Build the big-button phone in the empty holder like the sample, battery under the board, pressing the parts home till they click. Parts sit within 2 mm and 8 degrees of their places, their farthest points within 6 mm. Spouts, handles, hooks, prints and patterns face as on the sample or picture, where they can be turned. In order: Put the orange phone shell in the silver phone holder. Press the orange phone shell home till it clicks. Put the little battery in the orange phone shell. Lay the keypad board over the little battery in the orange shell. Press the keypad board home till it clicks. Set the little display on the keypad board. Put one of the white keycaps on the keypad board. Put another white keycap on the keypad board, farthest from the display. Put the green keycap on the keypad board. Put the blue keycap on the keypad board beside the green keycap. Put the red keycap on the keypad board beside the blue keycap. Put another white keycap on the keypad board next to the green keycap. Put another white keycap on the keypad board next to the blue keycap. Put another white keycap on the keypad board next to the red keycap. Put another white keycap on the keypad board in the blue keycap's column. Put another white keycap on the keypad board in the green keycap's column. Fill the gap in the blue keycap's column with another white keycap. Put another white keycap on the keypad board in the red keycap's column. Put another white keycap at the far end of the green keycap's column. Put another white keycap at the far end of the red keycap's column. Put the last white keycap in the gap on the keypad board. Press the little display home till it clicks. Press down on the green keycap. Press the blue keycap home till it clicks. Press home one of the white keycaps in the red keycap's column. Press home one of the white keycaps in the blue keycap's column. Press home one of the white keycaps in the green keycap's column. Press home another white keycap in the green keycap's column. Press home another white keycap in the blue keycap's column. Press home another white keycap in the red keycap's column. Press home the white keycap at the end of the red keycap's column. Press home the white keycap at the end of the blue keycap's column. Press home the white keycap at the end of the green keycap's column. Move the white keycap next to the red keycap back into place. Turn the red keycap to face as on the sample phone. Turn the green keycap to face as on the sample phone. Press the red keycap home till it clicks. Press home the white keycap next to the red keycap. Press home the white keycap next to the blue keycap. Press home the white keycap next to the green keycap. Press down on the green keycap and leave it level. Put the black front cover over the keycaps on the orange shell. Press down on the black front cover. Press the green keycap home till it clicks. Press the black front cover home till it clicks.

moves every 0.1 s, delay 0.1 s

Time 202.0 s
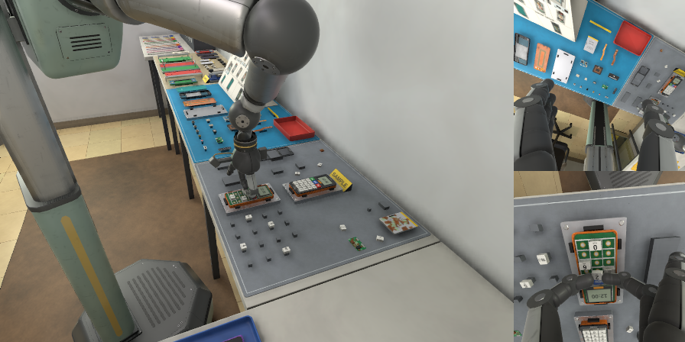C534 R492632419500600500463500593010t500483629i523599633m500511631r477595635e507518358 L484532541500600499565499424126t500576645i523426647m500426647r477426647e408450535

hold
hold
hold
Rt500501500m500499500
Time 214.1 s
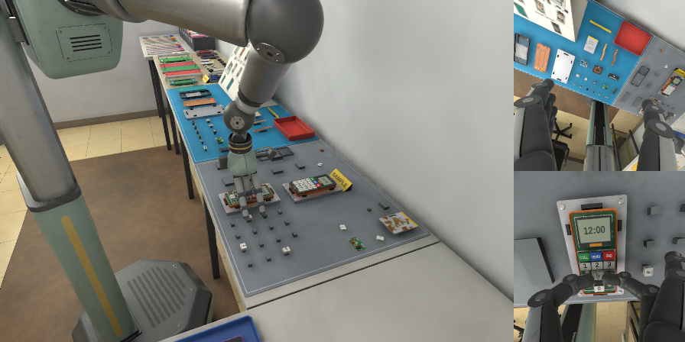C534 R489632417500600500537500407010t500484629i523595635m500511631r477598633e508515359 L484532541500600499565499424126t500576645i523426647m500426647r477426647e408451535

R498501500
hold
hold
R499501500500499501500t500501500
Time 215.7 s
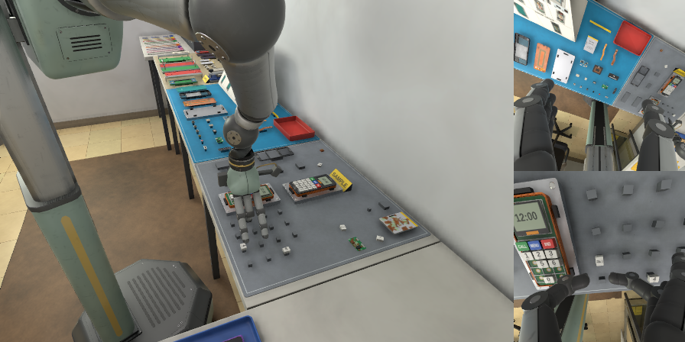C534 R491631393499600500533500406025t500477629i523601630m500520630r477597634e491508336 L484531540500600499565499424126t500576645i523426647m500426647r477426647e408451535

R502503455i500501499r500504496
R501503471500501500500r500504497
R501503486500501500500
R500502494
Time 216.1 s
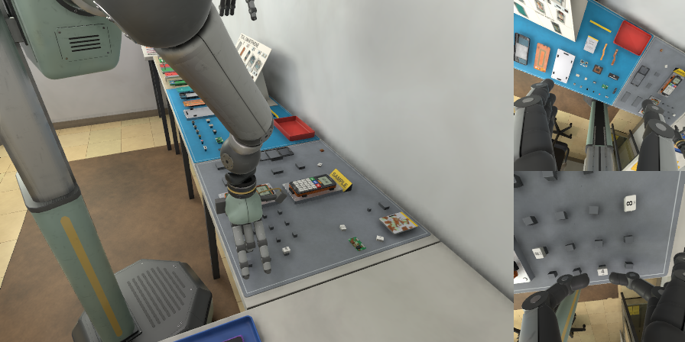C534 R492632373500600500530500405026t500477629i523602629m500521630r477601631e477502325 L484531541500600499565499424126t500576645i523426647m500426647r477426647e408451535

hold
hold
hold
hold
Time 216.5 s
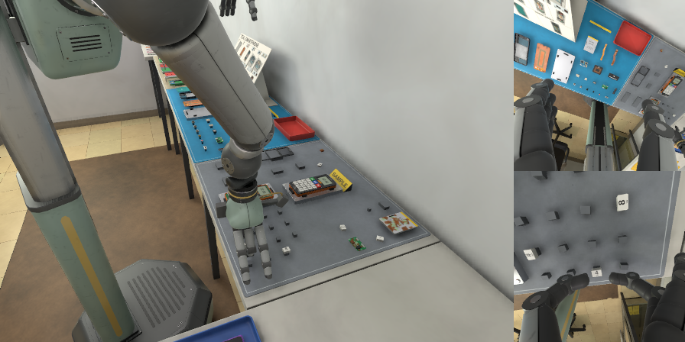C534 R492633372500600500530500405026t500477629i523602629m500521630r477602629e477502325 L484532541500600499565499424126t500576645i523426647m500426647r477426647e408451535

hold
hold
R498500501
hold
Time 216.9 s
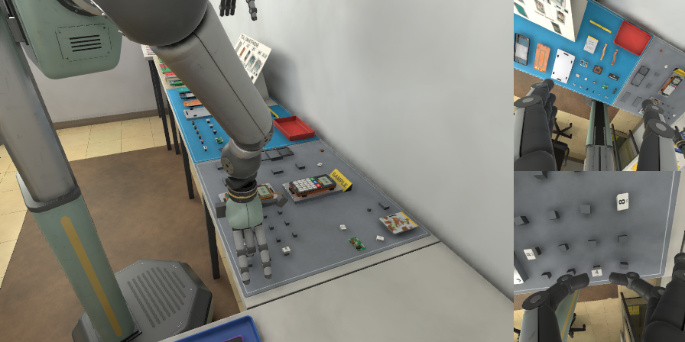C534 R492633372500600500530500405026t500477629i523602629m500521630r477602629e477502325 L484532541500600499565499424126t500576645i523426647m500426647r477426647e408451535

hold
hold
R498503501500501499500t500504500m500497500
R497508501500502499500t500505500m500495500
R498508501t500505500e512502509
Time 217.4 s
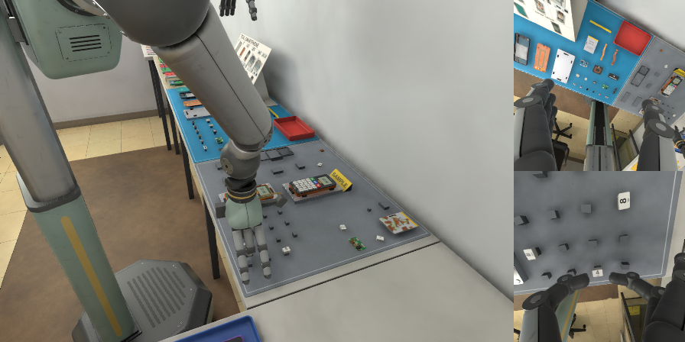C534 R492634372500600500529500404025t500478629i523602629m500520630r477602629e477502326 L484532541500600499565499424126t500576645i523426647m500426647r477426647e408451535

R499505501t500504500m500495500e511500507
Rt500503500m500495500
Rt500503500m500495500
Rt500504499m500495500
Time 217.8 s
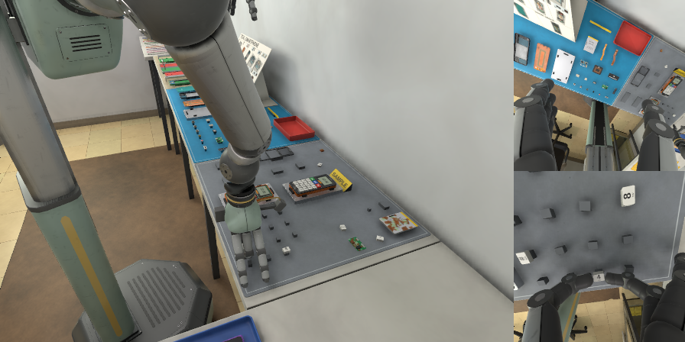C534 R491636372500600500528500404014t500483629i523602629m500514630r477602629e481503328 L484532541500600499565499424126t500576645i523426647m500426647r477426647e408451535

Rt500500499m500499499
Ri500497502m500498499r500498502
Ri500497503r500496504
Rt500502499i500497503m500497499
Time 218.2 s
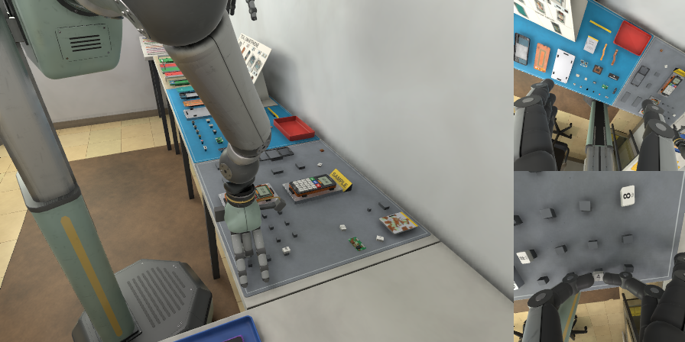C534 R491636372500600500528500404011t500483629i523602630m500512631r477602629e481503328 L484531541500600499565499424126t500576645i523426647m500426647r477426647e408451535

Ri500497503m500498499r500498502
Ri500495504
hold
hold
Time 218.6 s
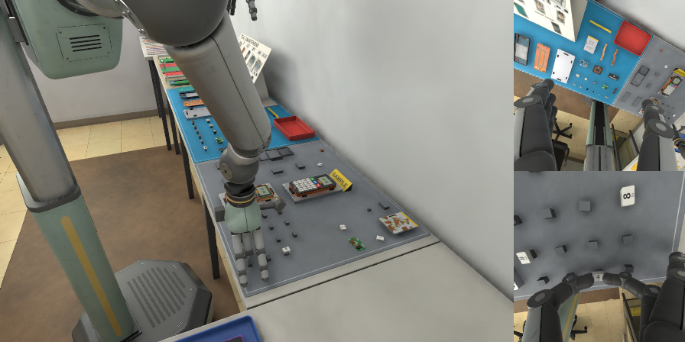C534 R491636372500600500528500404011t500484629i523598633m500512630r477599632e481503328 L484532541500600499565499424126t500576645i523426647m500426647r477426647e408451535

R499497500t500501500
R498493501
R498487505
R498483513r500499500
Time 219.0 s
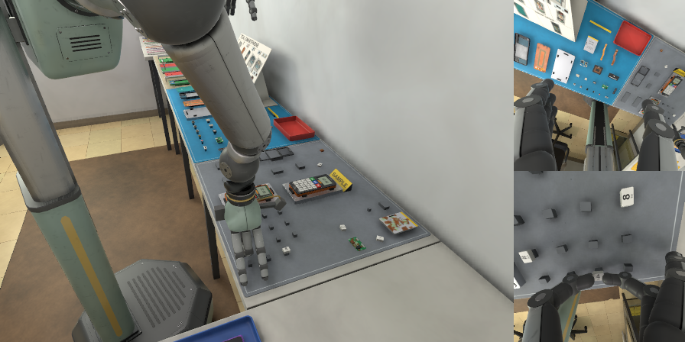C534 R491635373500600500528500404010t500484629i523595635m500511630r477599633e480502327 L484532541500600499565499424126t500576645i523426647m500426647r477426647e408451535

R496486529500499500500
R495491544500497500500
R495496555500497500500m500498499
R495499561500497501500
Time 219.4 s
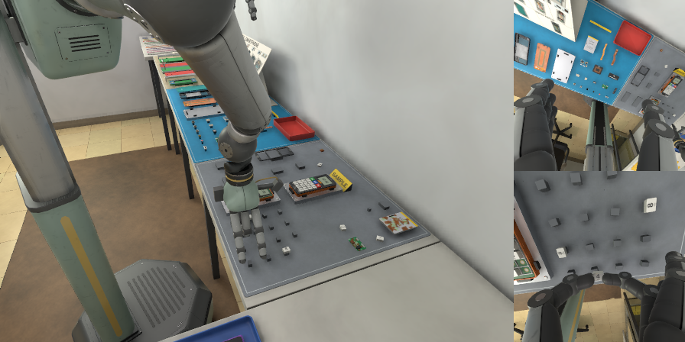C534 R490629384501600500530500405010t500484629i523595635m500511630r477594636e484504330 L484531540500600499565499424126t500576645i523426647m500426647r477426647e408451535

R494499563500496501500
R494499560500496500500e542522555
R494500548
R496501534500499500500
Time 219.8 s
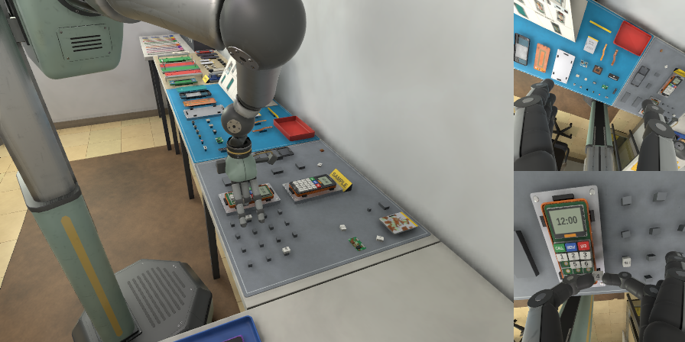C534 R488629411500600500535500406010t500484629i523595635m500511630r477594637e503514350 L484532541500600499565499424126t500576645i523426647m500426647r477426647e408451534

R496502519500499500500
R497502508
hold
R499500500
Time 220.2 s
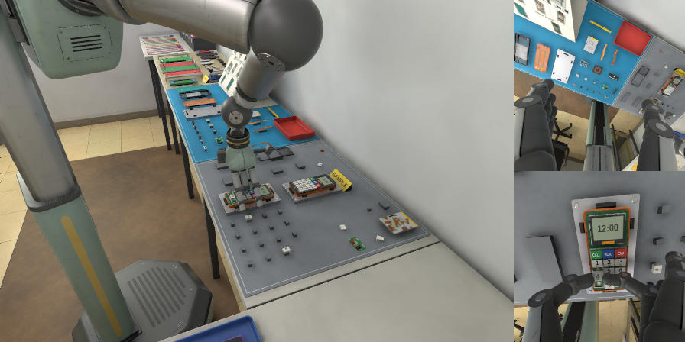C534 R487630421500600500537500407010t500484629i523595635m500511630r477594637e509518361 L484532541500600499565499424126t500576645i523426647m500426647r477426647e408451534

hold
hold
R499502500
R499504500
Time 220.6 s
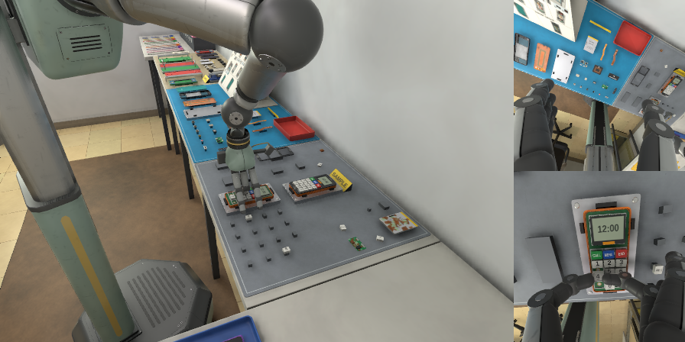C534 R487631421500600500537500407010t500484629i523595635m500511630r477594637e509518361 L484532541500600499565499424126t500576645i523426647m500426647r477426647e408451534

R499505500
R499504500
hold
hold
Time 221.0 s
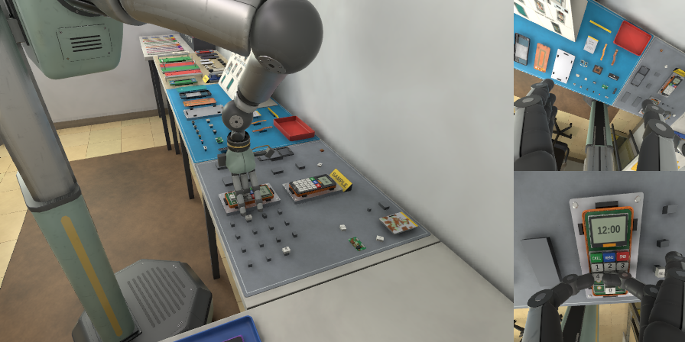C534 R488633421500600500537500407010t500484629i523595635m500511630r477594637e509519362 L484532541500600499565499424126t500576645i523426647m500426647r477426647e408451534

hold
Rm500499500r500504497
R499500500499500501500t500501500r500501499
Rt500499500m500501500r500499500
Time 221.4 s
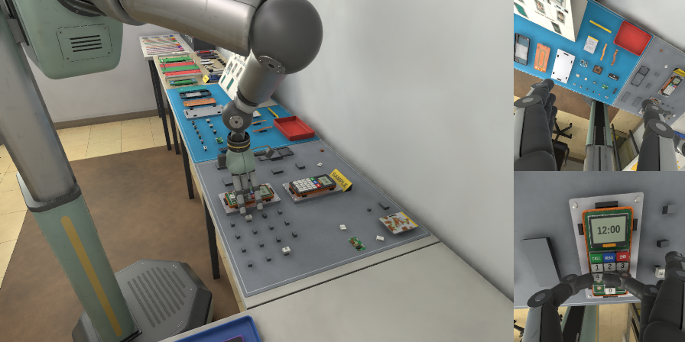C534 R488633421500600500537500407010t500484629i523595635m500511629r477594637e509519362 L484532541500600499565499424126t500576645i523426647m500426647r477426647e408451534

R499499500r500499501
R498496500t500498500m500502500
R499493499500501500500t500498500
R503494493500506500500t500496500i500503498m500506501r500506495
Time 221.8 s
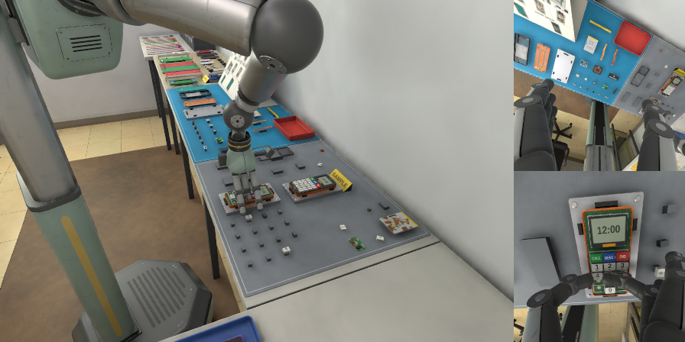C534 R488632421499600499537500407012t500483629i523595635m500512629r477591638e509519362 L484532541500600499565499424126t500576645i523426647m500426647r477426647e408451534

R507496485501513500500t500495499i500505496m500508501r500506495
R515498469501526499500i500505496r500505496
R523498455500538499500t500498500i500504496
R529498446500546500500
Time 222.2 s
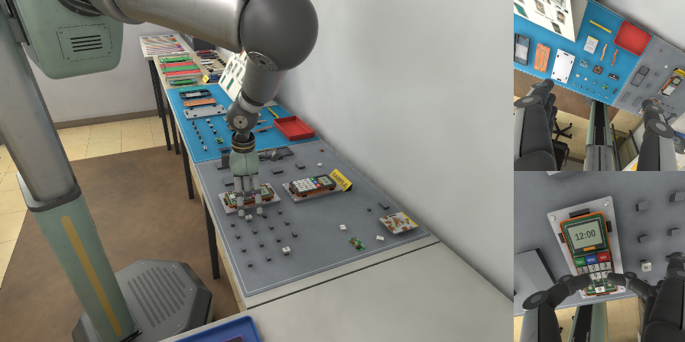C534 R493631411499600500508500400024t500478629i523600631m500519630r477595636e502514348 L484532541500600499565499424126t500576645i523426647m500426647r477426647e408451534

R531499443500550500500r500504497
R531499443500550499500r500504497
R531499445500549499500r500504497
R527500450500544500500r500504496
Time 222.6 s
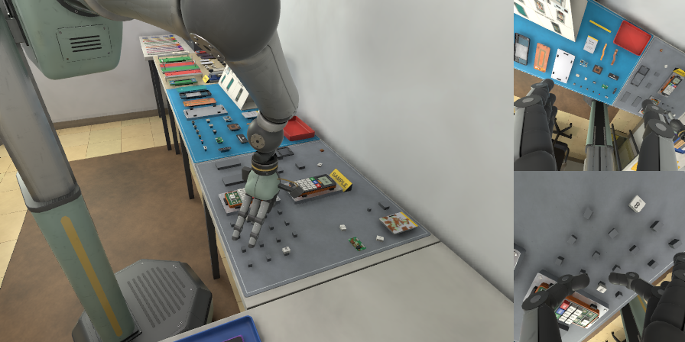C534 R505631389500600500445500417025t500478629i523602629m500520630r477598633e491507336 L484531540500600499565499424126t500576645i523426647m500426647r477426647e408451534

R523502457500538500500
R515503472500524499500
R507504485500512499500
R501502495500505499500
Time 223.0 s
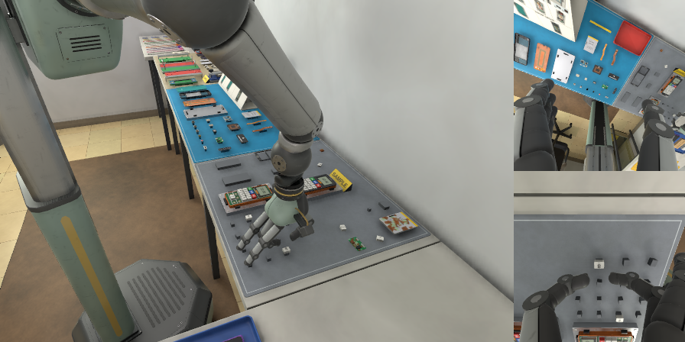C534 R516632371500600500409500458025t500477629i523602629m500520630r477602630e485504331 L484532541500600499565499424126t500576645i523426647m500426647r477426647e408451535

R499500499
hold
hold
R497504501t500502500m500499501
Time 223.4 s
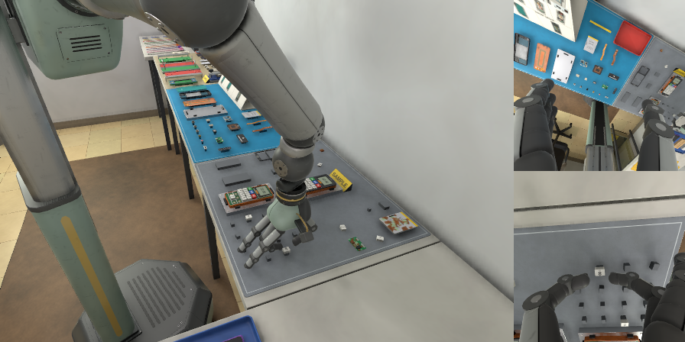C534 R517633370500600500407500463025t500477629i523602629m500520630r477602629e485504331 L484532541500600499565499424126t500576645i523426647m500426647r477426647e408451535

R496508501t500505500m500495501
R497508501t500505500m500495500
R498505501t500504500m500494500
R499502500499501500500t500503500m500494500
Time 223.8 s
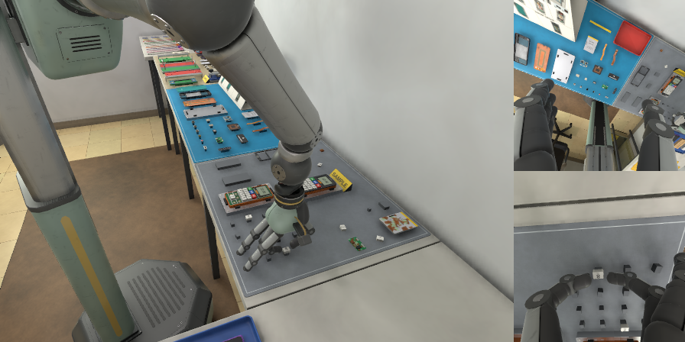C534 R516636370500600500407500462018t500481629i523602629m500517631r477602629e486505332 L484532541500600499565499424126t500576645i523426647m500426647r477426647e408451534

Rt500503500m500495500
R498499500500500500500t500504500m500494500
Rt500500499m500498499
Ri500498502m500498498r500497503
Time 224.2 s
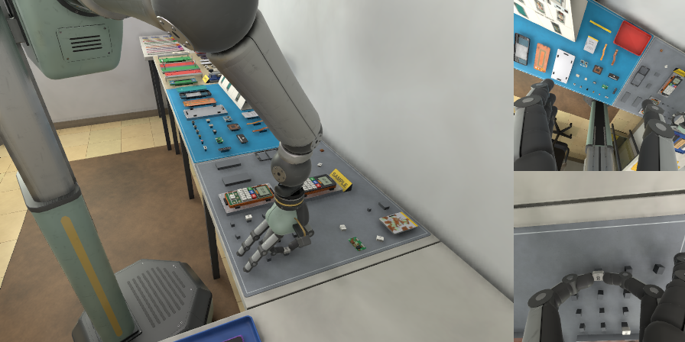C534 R516637370500600500407500463011t500483630i523602629m500512632r477602629e487505332 L484532541500600499565499424126t500576645i523426647m500426647r477426647e408451535

Ri500497503r500496503
R499499500t500502499i500496503m500497499r500495504
Ri500495504r500496504
hold
